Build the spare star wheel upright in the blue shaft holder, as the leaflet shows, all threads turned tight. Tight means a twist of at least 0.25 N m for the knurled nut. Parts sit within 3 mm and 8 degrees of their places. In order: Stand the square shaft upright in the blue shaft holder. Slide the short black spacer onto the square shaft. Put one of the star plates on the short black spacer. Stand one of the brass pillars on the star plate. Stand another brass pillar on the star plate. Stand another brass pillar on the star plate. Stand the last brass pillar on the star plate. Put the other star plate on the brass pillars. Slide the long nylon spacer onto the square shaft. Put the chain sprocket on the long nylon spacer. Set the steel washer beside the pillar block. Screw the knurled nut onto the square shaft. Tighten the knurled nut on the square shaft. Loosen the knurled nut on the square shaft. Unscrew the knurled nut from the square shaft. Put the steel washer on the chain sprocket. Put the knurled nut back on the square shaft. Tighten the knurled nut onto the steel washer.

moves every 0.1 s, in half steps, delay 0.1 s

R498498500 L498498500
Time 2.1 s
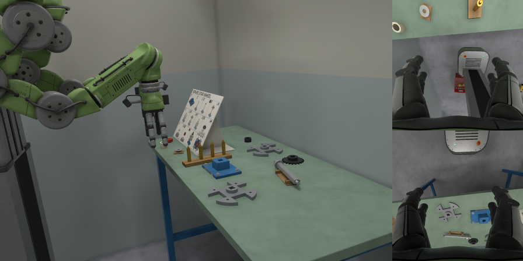C515 R461568498500600500475500597126t518426647i518574647m482574647r482426647e400533460 L445567582500600500525500403126t518574647i518426647m482426647r482574647e377531555

L512498505
L535500513
L546500522
L544502528
L516506545500504498500
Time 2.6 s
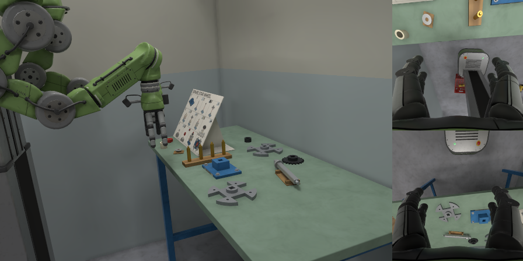C515 R461568498500600500475500597126t518426647i518574647m482574647r482426647e400532460 L453568586499600500525500403126t518574647i518426647m482426647r482574647e386530559

R498500498 L480514569500510498500
L451520588500516498500
L435524603502518498500e488518519
L429524609502520500500e488510521
L427522610502522500500e492504527
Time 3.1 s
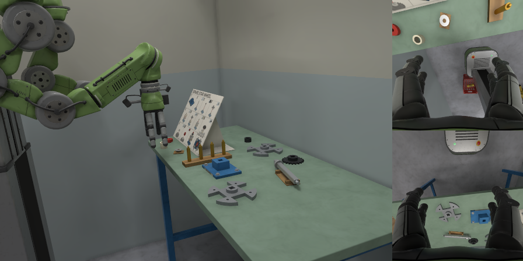C515 R461568498500600500475500597126t518426647i518574647m482574647r482426647e400533460 L443573608500600499512499401126t518574647i518426647m482426647r482574647e385534563

L423514608502524500500e494500530
L417504604502524500500e493498534
L410496599502524500500e491496535
L404488594504522500500e491494541
L400484592504520500500e488488545
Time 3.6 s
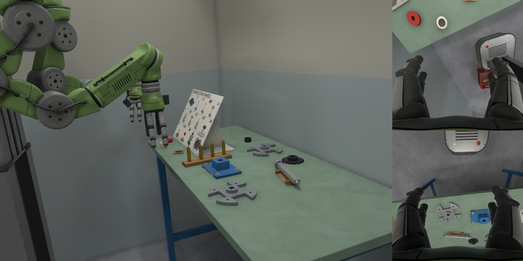C515 R461568498500600500475500597126t518426647i518574647m482574647r482426647e400533460 L418575639501600499488499401126t518574647i518426647m482426647r482574647e383533574

L400482592502518502500e488484553
L406484589502516502500
L413486585502514500500
L428490570504510500500
L450492548504506502500
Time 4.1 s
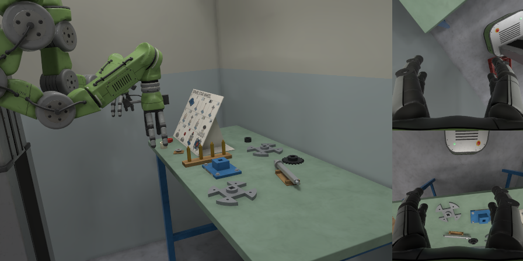C515 R461568498500600500475500597126t518426647i518574647m482574647r482426647e401532460 L394572663501600499474499403126t518574647i518426647m482426647r482574647e379529590

L470494526
L487494507502502500500
hold
hold
L500498498
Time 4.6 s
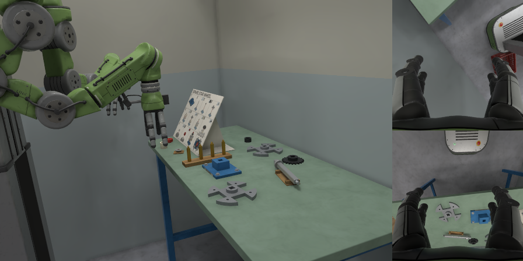C515 R461568498500600500475500597126t518426647i518574647m482574647r482426647e400532460 L390571666500600500473500404126t518574647i518426647m482426647r482574647e378528593

hold
hold
hold
hold
B501500500
B506503498
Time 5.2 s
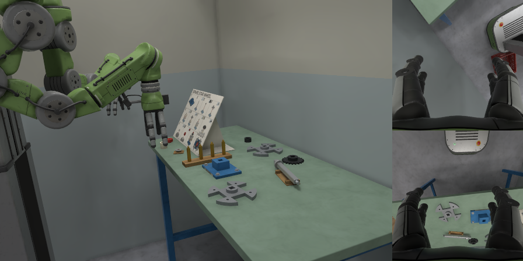C515 R461568498500600500475500597126t518426647i518574647m482574647r482426647e401532460 L391571666500600500473500404126t518574647i518426647m482426647r482574647e378529593

B516508496
B527512493
B536516491
B543520488
B549523487
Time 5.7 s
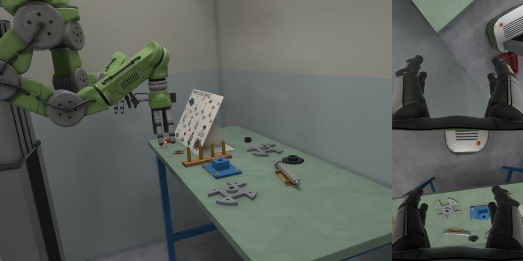C515 R472567504500600500478500597126t518426647i518574647m482574647r482426647e413533470 L405571674501600500470500404126t518574647i518426647m482426647r482574647e394529603

B554525486
B555525486
B554524486
L498496496 B550523486
B545521488
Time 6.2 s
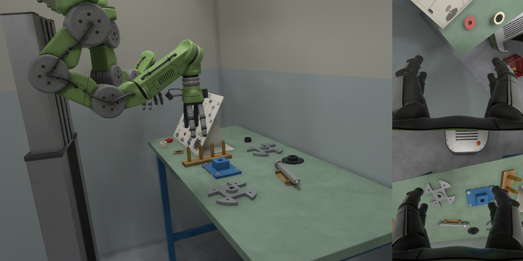C515 R496568518500600500482500598126t518426647i518574647m482574647r482426647e432532484 L437571691500600500466500406126t518574647i518426647m482426647r482574647e419529618

B538518490
B529513492
B520509494
B509504498
hold
